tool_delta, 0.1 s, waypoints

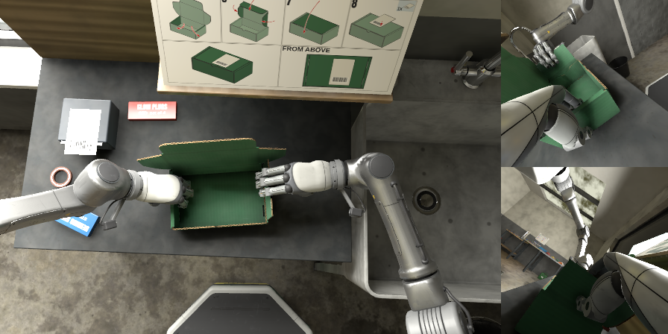R 45 969 145, -75 66 -6, -66 -75 -5, 12, tips 17 38 131, 24 65 132, 6 67 132, -11 75 130. L -180 1057 135, 7 100 1, -100 7 -4, 3, tips 17 -42 132, 29 -61 135, 6 -61 134, -11 -61 131. Base. Camera 1079, 1 98 20, 100 -1 0

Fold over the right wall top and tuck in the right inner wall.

R500507502494500500488t500503499i500500499m500503501r500503500 L501500508500500502497t504466483i493520491m500509496r500504499 B500500500
